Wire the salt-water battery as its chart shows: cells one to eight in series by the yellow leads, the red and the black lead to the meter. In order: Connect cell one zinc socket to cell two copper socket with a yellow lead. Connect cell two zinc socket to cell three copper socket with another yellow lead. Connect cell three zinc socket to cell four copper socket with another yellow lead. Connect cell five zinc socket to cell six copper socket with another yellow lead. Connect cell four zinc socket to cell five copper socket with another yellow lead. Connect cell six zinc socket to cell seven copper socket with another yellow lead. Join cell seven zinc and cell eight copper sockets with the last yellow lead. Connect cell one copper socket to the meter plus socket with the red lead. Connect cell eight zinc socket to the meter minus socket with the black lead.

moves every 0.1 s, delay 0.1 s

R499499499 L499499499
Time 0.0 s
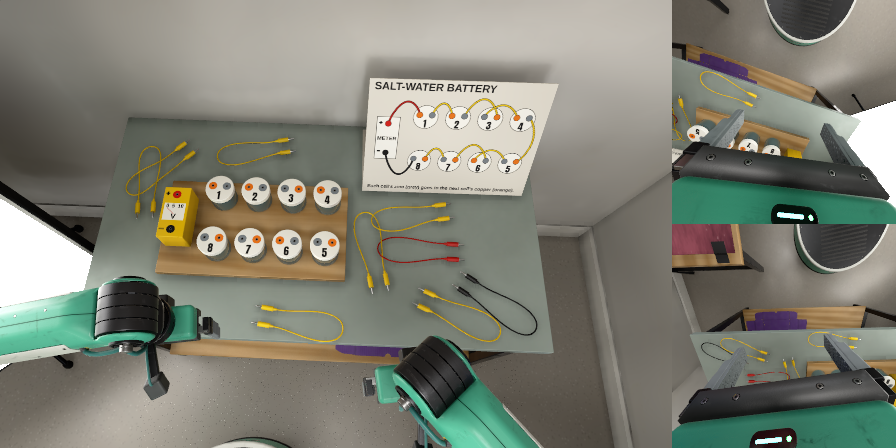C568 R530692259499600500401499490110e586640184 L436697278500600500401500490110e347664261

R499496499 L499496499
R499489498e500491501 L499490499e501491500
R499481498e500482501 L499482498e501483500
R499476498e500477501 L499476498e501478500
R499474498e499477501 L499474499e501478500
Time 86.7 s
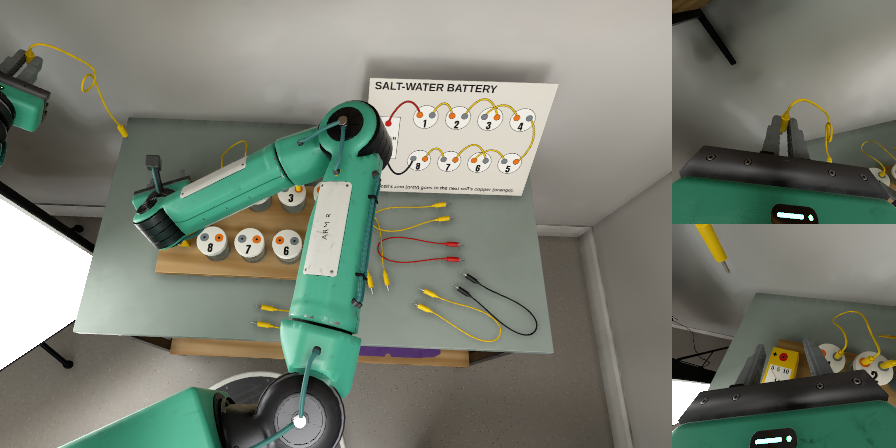C568 R408716366469565570591499540054e510647345 L384636376497536593585550484011e313631268

R482496496497489499500
R492498498498495500500 L500500499501500500500
R498499498500498500500
hold
hold
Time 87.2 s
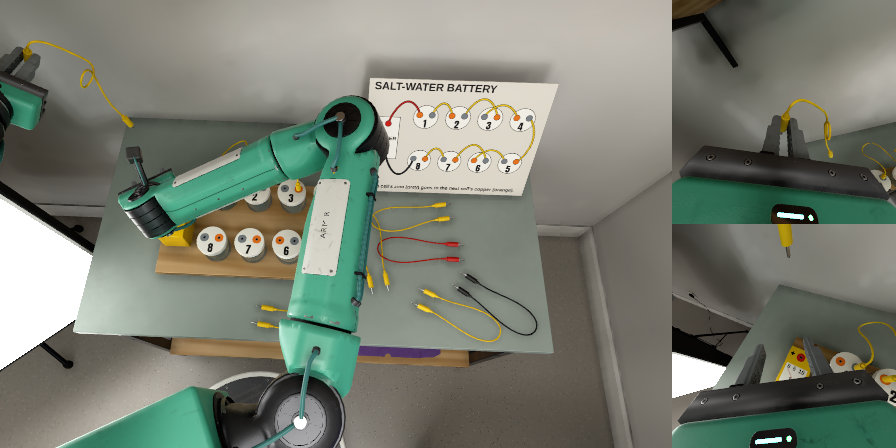C568 R403715365463567565587500550054e509646345 L384637376497535594585550484011e313631268

hold
R500499499
hold
R500500500
hold
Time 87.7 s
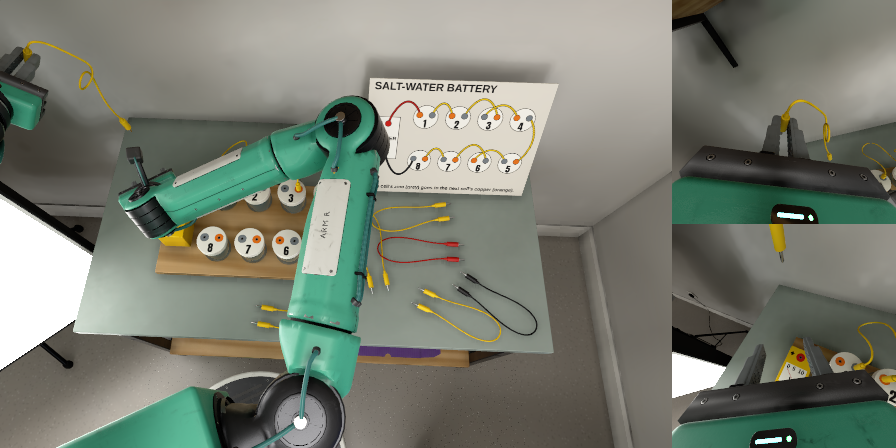C568 R403715365463567565587500550054e509646345 L384637376497535594585550484011e313631268

hold
hold
hold
hold
hold
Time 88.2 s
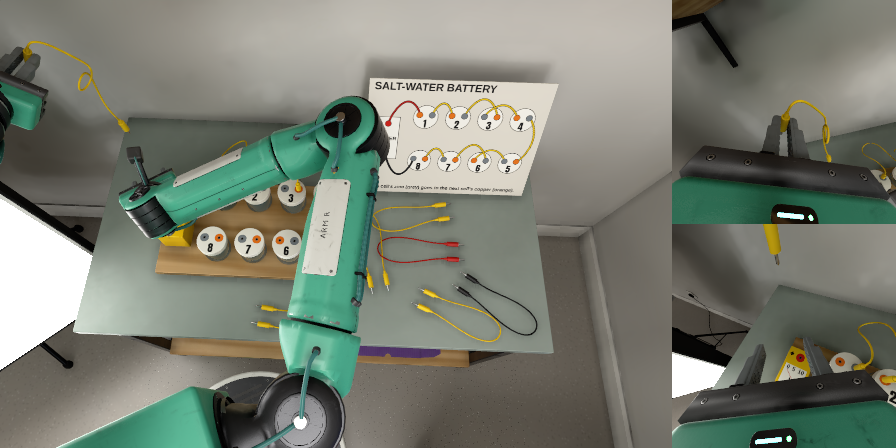C568 R404715365463567565587500550054e509647345 L384637376497535594585550484011e313631268

hold
hold
hold
hold
hold
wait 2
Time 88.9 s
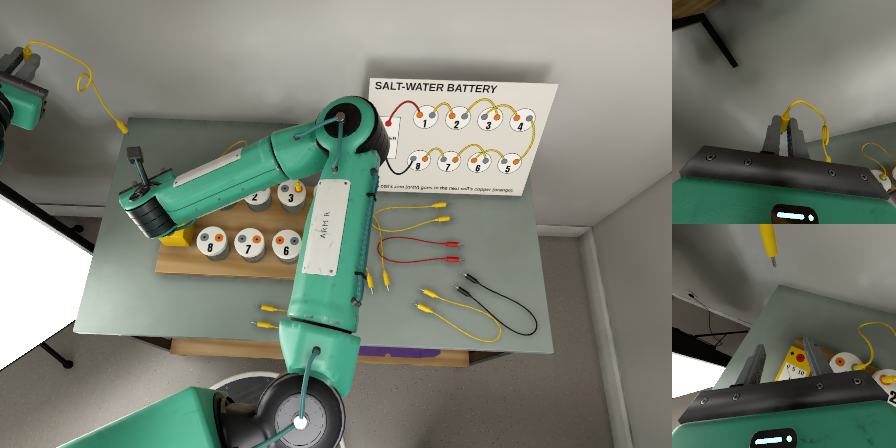C568 R404715365463567565587500550054e509647345 L384637376497535594585550484011e313631268

hold
hold
R501497499500499500500 L500500498
R502495499500497500500 L500502498500499500500
R503491500500496500500 L501504498500497500500
R504488501500494500500e513490497 L501506498500496500500
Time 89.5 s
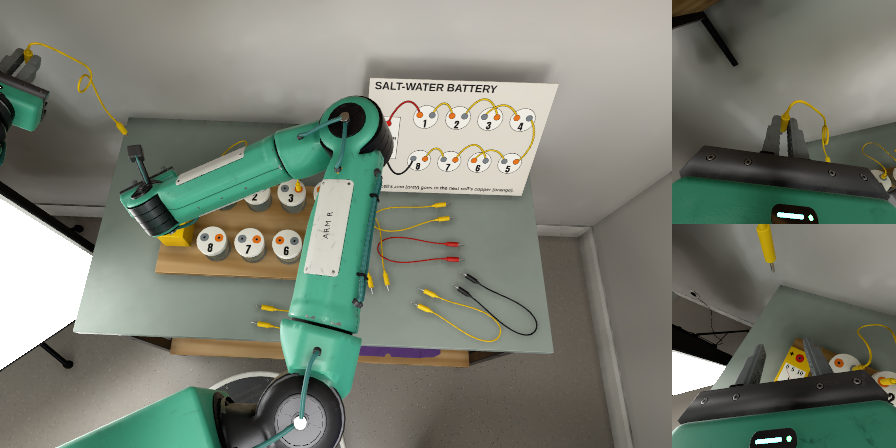C568 R404713366461567563585500553054e512645345 L384638376495535594585550486011e314632268

R505486502500493500500 L500508498500496500500
R504486502500493500500 L500508499500496500500
R504486502500493500500 L500509499500495500500
R504485502500493500500 L501508498500495500500
R505485503500492500500 L501509498500496500500
